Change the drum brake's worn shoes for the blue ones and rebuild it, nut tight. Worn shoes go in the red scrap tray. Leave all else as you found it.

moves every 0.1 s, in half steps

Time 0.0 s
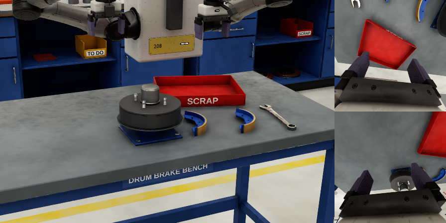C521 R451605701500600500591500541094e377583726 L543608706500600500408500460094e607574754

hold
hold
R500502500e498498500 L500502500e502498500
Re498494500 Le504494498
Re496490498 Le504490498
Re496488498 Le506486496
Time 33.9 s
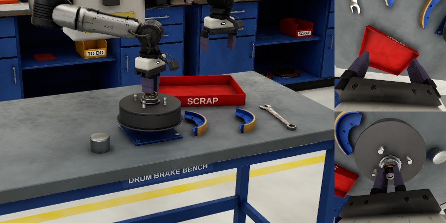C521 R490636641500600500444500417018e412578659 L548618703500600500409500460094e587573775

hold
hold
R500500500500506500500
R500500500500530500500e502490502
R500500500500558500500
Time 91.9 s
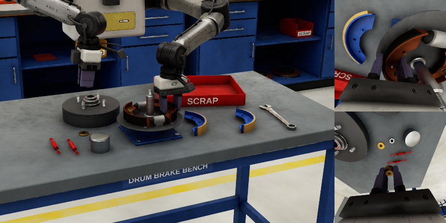C521 R442627628487599494540500408017e376556662 L506655649500600500409500460036e546590718

L500472500
L500458500
L502454502
L507454512
L514460525500504500500
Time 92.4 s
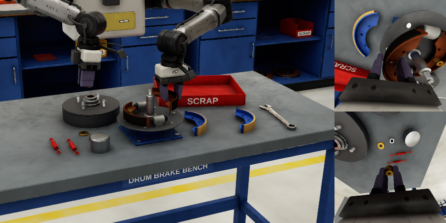C521 R442627628487599494540500408017e376556662 L507644651500600500408500460036e548584719

L526470552500508500500
L540484579500512500500
L551498603500516500500e581484573
L556506614502516500500e584484586
L556512616502516500500
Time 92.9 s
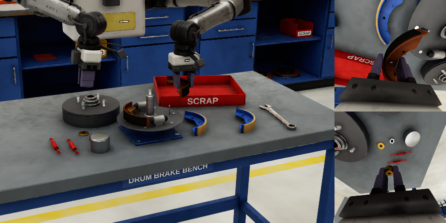C521 R442627628488599494540500408017e376557662 L519642675500600500404500472036e566579735

L558516616500514500500
L558520616500514500500
L556522616502514500500
L556522616502512500500
L556524614502512500500e546506619
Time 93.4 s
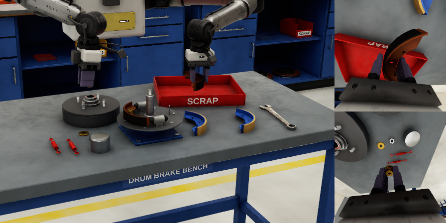C521 R442627628488599494540500408017e376556662 L534647705500600499401500483036e584582763

L556526616502510500500e539508626
L556524612502510500500e529512628
L551522603500508500500e519512625
L542520589500506500500
L531514566
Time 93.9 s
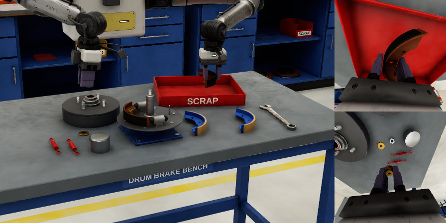C521 R442627628488599494540500408017e376556662 L546653730500600499400500491036e591584795

L523510543
L512504521
hold
hold
hold
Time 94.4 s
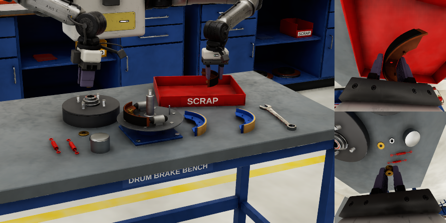C521 R442627628487599494540500408017e376556662 L549655736500600500400500491036e590585803

hold
L500522500
L500546500
L500556500
L500550500
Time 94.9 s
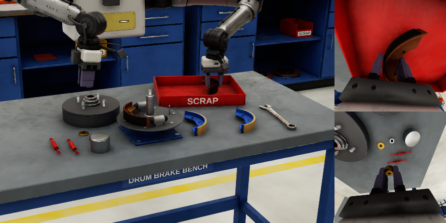C521 R442627628487599494540500408017e376556662 L549662736500600500400500491036e590588801

L500536500
L502522500500500500510
L502510500
L500502500
hold
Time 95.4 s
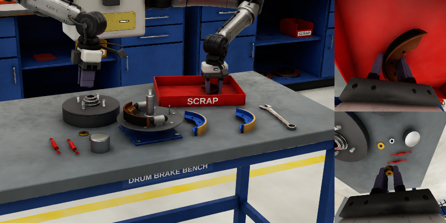C521 R442627628487599494540500408017e376556662 L549668736500600500400500491036e590590799

L500502500500500500500
hold
hold
hold
L500476500
L500452500e501478512
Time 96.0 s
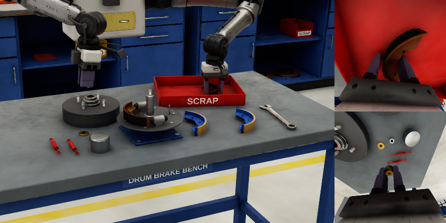C521 R442627628487599494540500408017e376556662 L549667736500600500400500491046e590590800

L502442498
L503446490
L510454469
L518462443500502500500
L528466412500504500500
